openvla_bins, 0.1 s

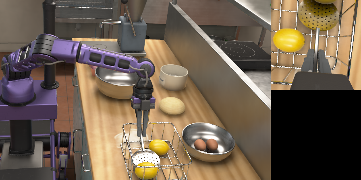R 23 160 1401, -5 98 21, -97 0 -23, 8. Camera 893, 10 -87 -48

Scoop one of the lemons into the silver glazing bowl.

129 132 123 125 128 128 0
